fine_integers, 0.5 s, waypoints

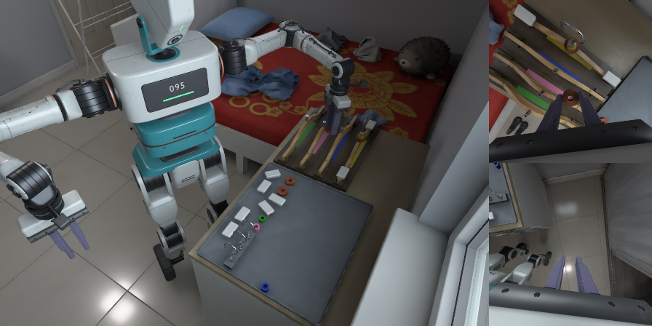R 398 -403 1029, 0 0 -100, 17 -99 0, 26. L 266 554 933, 1 0 -100, 94 -33 1, 39. Base. Camera 1005 -247 1772, -62 34 -70, 50 87 -2
39820,-40349,102875,-31270,-2691,27,2609,26560,55425,93335,25539,18158,45,3932,0,0,0

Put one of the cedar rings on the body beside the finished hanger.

39829,-40349,102868,-31291,-2831,-8,2609,25036,60463,92200,25174,18802,93,2933,-1,1,1
